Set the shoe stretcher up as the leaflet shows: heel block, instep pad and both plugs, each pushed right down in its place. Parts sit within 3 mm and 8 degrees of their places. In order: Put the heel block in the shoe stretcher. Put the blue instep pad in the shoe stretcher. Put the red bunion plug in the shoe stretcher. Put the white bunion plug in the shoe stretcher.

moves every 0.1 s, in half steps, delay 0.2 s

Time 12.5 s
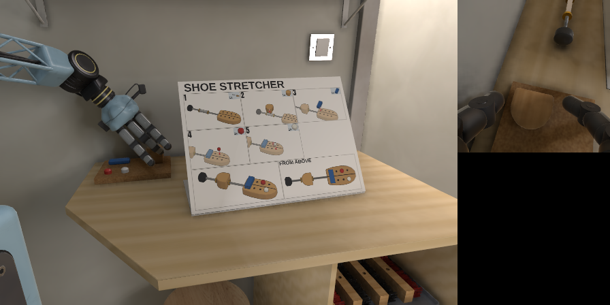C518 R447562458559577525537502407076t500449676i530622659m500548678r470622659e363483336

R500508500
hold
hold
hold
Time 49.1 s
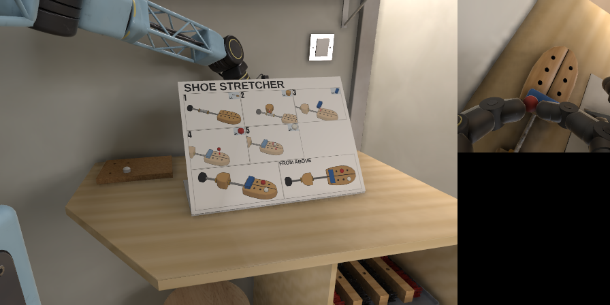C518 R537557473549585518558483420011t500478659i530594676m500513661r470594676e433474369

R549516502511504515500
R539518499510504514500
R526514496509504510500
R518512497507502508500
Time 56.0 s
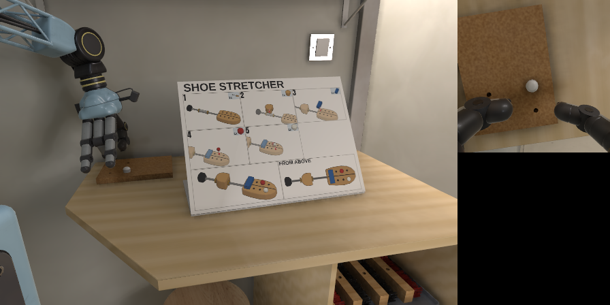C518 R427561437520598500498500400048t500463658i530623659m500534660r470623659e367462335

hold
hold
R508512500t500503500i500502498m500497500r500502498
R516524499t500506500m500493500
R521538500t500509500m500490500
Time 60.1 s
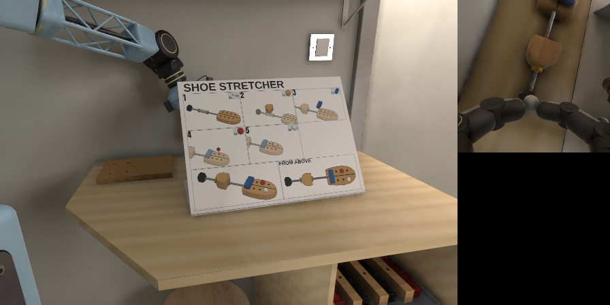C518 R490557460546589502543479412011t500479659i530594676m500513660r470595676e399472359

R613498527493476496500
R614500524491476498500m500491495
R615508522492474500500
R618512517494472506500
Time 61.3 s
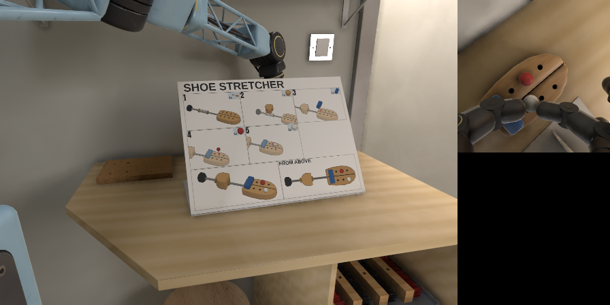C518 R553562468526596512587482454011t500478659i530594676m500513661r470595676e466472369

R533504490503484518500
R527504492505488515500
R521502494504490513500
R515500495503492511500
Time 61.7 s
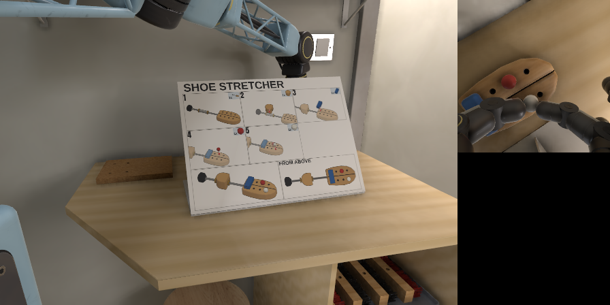C518 R559563466514598516593492463011t500478659i530594676m500513661r470595676e477471367

R513500496503492510500
hold
hold
R498498501
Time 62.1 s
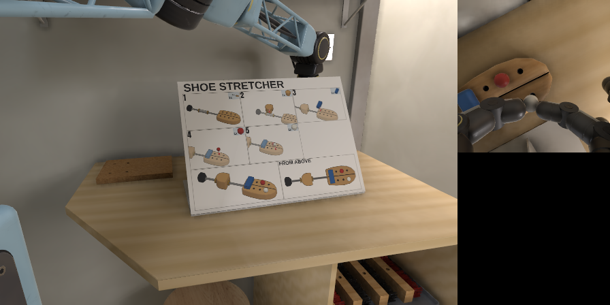C518 R562563466506598518595500469011t500478659i530594676m500513661r470595676e485472365

hold
hold
R500502500
R501506504
R503508503
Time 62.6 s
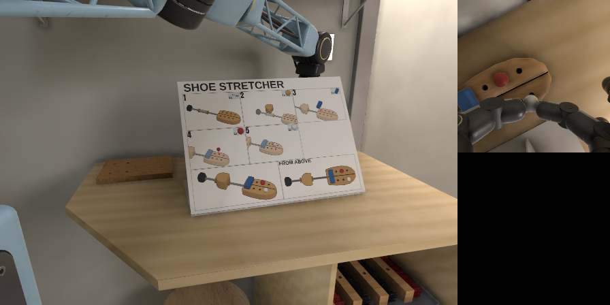C518 R562563465506598518595500469011t500478659i530594676m500513661r470595676e486472365

R503510503
R501510502
R498510501
R500510500
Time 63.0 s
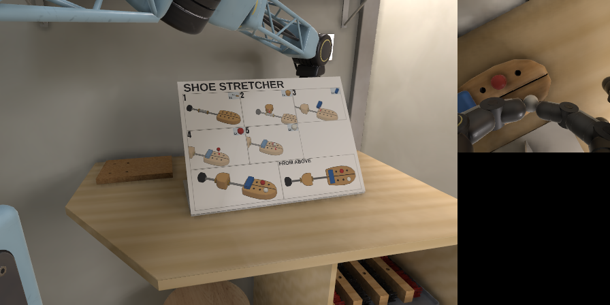C518 R563564466506598518595500469011t500478659i530594676m500513661r470595676e488473365

R500510500
R500510500
R500510500
R500510500
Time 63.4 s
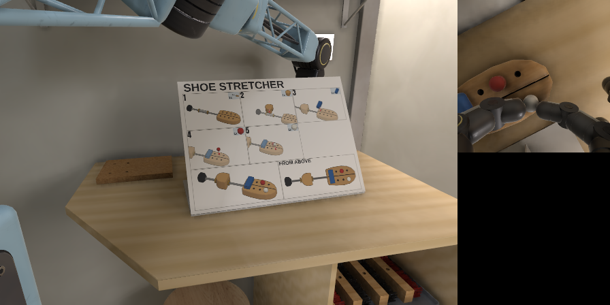C518 R563567466506598518595500469011t500478659i530594676m500513661r470595676e488475365

R500510500
R499510498
R500500500
hold
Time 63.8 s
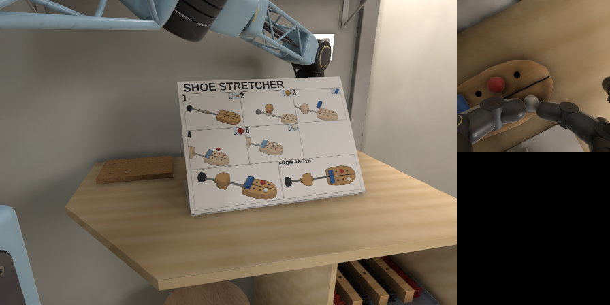C518 R563568466506598519595500469011t500479659i530594676m500513660r470595676e488476365

hold
hold
hold
hold
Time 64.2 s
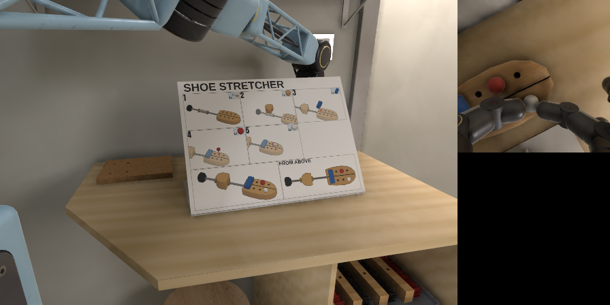C518 R563568466506598518595500469011t500479659i530594676m500513660r470595676e488476365

R499502498t500504498m500494497
Rt500501500m500499500
Rt500499500m500501500
R500500500
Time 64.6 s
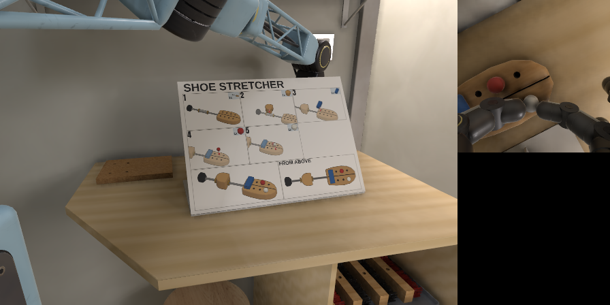C518 R563568466506598519595500469011t500479659i530594676m500513660r470595676e488476365

Rt500498500m500502500
R500494500t500498500m500502500
R500484500t500496500i500510495m500506500r500510495
R501470502t500494500i500517491m500509500r500517491
R505456509504500501500t500491499i500517491m500511499r500517490
R512446519510500499500t500490501i500516489m500512500r500516489
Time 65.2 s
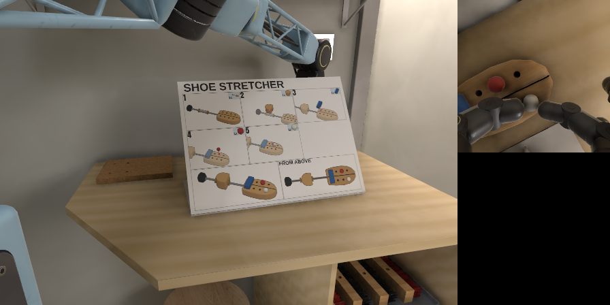C518 R563566466506598518595500469019t500475659i530599674m500517660r470600674e488474365

R522440531518502499500t500489503i500514489m500512500r500513490
R527442540524502497500t500488508i500511491m500512505
R529448541525502499500t500488512m500512510r500506495
R527456540525502499500t500491511m500507510r500504497
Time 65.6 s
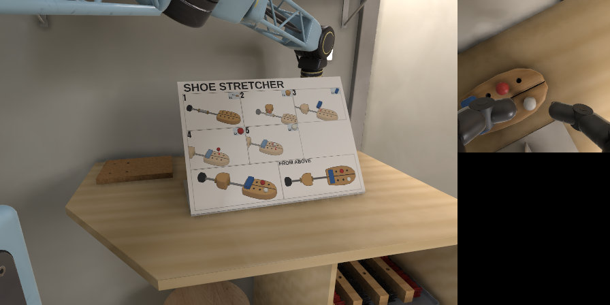C518 R565557470506597525595502468040t500466659i530617663m500530660r470617662e489470364

R525466534520500498500t500496506m500505507
R521470527518500499500t500498502i500501499
R518476519515502500500t500500499
R515480516512502498500
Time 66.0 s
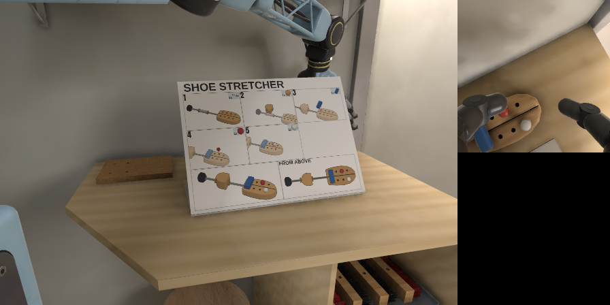C518 R571547479508591540595506468065t500454672i530624658m500542672r470624657e493467362

R507490510t500503498m500500501
R502494506504500499500t500503498
Rt500501499
hold
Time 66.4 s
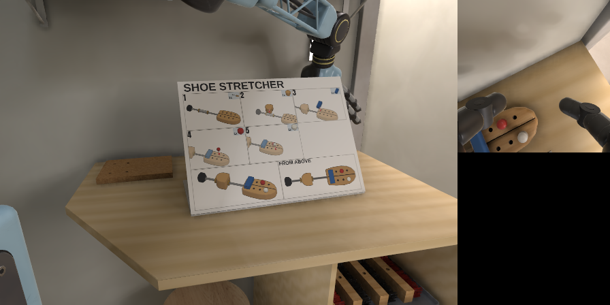C518 R573544482509588546594508468066t500454671i530624657m500543673r470624657e494466361

R499502498
hold
hold
hold
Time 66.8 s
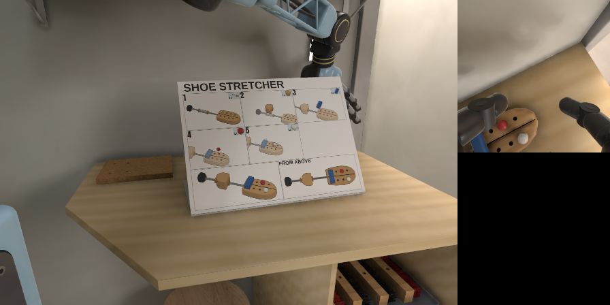C518 R573544482509588547594508468064t500455670i530624657m500543673r470624657e494466361

hold
hold
hold
hold
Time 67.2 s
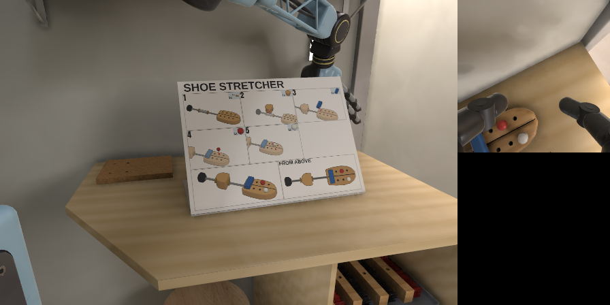C518 R573544482509588547594508468065t500455670i530624657m500543673r470624657e494466361

hold
hold
hold
hold
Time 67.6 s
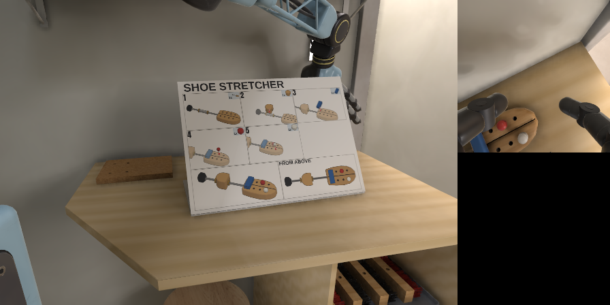C518 R573544482509588547594508468065t500455670i530624657m500543673r470624657e494466361

done
